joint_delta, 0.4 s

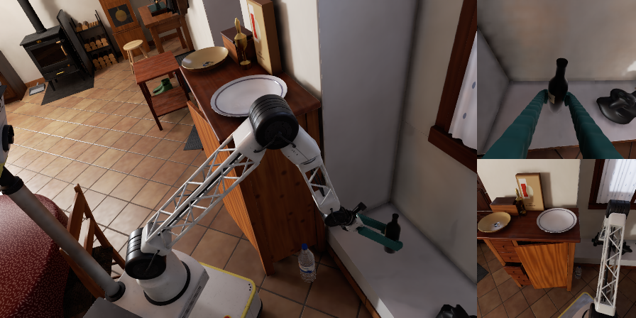R joints 55 49 118 -1 -28 1, 643 -818 471, 39 -54 -74, -81 -58 0, 61. Torso joints 212. Camera -309 -806 1800, 62 45 -64, 42 -88 -21

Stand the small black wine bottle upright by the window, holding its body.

R511575468506453497481
